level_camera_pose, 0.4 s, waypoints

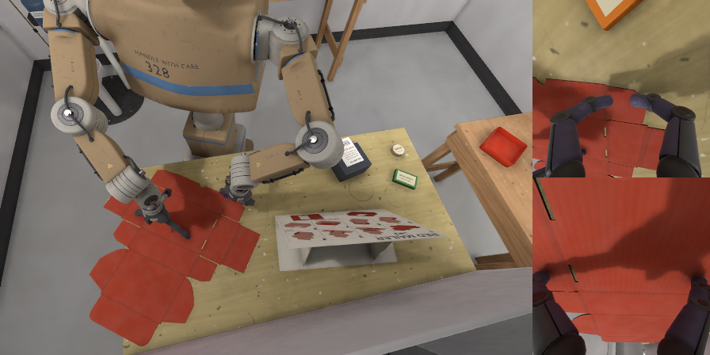R -326 893 191, -8 98 -20, 92 -1 -39, 126, tips 0 -102 126, 0 103 128. L -68 868 287, -14 99 5, 94 14 -31, 22, tips 0 20 130, 0 -19 131. Base. Camera 889, 5 91 40, 100 -5 0
R418723298492598480592499461126t500500500i500500500 L483717322486599505594514469022t500500500i500500500 B500500500

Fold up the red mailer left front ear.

R416725303495598480595499468126t500501501i500497503 L483717322486599505594514469021t500499499i500500499
